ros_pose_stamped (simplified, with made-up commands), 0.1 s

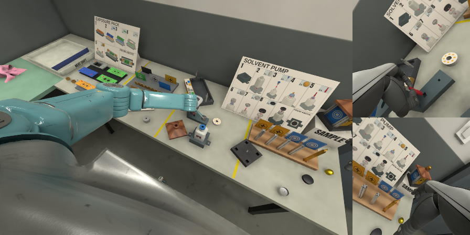R 553 -401 203, 0 0 -100, 98 -17 0, 96, tips 15 -12 123, 21 106 124, 4 106 125. L 579 189 60, 8 12 -99, -100 0 -8, 0, tips 18 -36 106, 19 -54 108, 7 -44 67. Base. Camera 97 35 678, 51 29 -81, 49 -87 0
right_pose: {position: {x: 0.5532, y: -0.4008, z: 0.2029}, orientation: {x: -0.766, y: -0.643, z: 0.001, w: 0.001}}
right_gripper: {position: 0.0960}
right_thumb: {thumb_x: 0.0150, thumb_y: -0.0120, thumb_z: 0.1231}
right_index: {index_x: 0.0212, index_y: 0.1056, index_z: 0.1242}
right_middle: {middle_x: 0.0040, middle_y: 0.1063, middle_z: 0.1253}
left_pose: {position: {x: 0.5790, y: 0.1886, z: 0.0603}, orientation: {x: -0.706, y: 0.705, z: 0.012, w: 0.072}}
left_gripper: {position: 0.0000}
left_thumb: {thumb_x: 0.0179, thumb_y: -0.0358, thumb_z: 0.1060}
left_index: {index_x: 0.0188, index_y: -0.0539, index_z: 0.1080}
left_middle: {middle_x: 0.0066, middle_y: -0.0436, middle_z: 0.0667}
base: {forward: 0.0000, left: 0.0000, turn_left: 0.000}

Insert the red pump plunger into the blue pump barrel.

right_pose: {position: {x: 0.5530, y: -0.4008, z: 0.2028}, orientation: {x: -0.766, y: -0.643, z: 0.001, w: 0.000}}
left_pose: {position: {x: 0.5685, y: 0.1801, z: 0.0993}, orientation: {x: -0.706, y: 0.705, z: 0.013, w: 0.071}}
left_thumb: {thumb_x: 0.0175, thumb_y: -0.0379, thumb_z: 0.1051}
left_index: {index_x: 0.0192, index_y: -0.0522, index_z: 0.1067}
left_middle: {middle_x: 0.0066, middle_y: -0.0435, middle_z: 0.0670}
